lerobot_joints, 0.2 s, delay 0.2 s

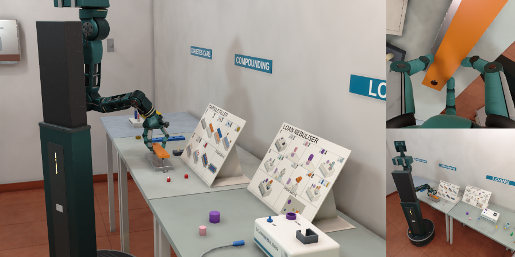R joints 76 -14 118 27 -73 137, 192 -248 73, 0 -1 -100, -83 56 -1, 55, tips 0 -44 153, 27 16 150, -28 16 150. Torso joints 830. Base. Camera -1305 -1664 655, 76 60 -23, 62 -78 0
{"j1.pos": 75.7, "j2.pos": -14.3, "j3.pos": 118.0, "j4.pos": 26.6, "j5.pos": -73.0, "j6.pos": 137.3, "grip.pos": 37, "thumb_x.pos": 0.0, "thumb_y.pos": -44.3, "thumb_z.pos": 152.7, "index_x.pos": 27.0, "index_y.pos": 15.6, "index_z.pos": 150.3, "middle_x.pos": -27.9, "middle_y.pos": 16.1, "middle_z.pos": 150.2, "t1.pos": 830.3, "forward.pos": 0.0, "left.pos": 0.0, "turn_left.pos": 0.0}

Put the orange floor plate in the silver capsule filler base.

{"j1.pos": 75.5, "j2.pos": -14.4, "j3.pos": 117.6, "j4.pos": 26.4, "j5.pos": -72.4, "j6.pos": 137.1, "grip.pos": 27, "thumb_x.pos": 0.0, "thumb_y.pos": -12.9, "thumb_z.pos": 142.3, "index_x.pos": 17.0, "index_y.pos": -4.4, "index_z.pos": 143.3, "middle_x.pos": -21.3, "middle_y.pos": -3.0, "middle_z.pos": 145.1, "t1.pos": 830.4, "forward.pos": -0.2, "left.pos": 0.0, "turn_left.pos": 0.0}
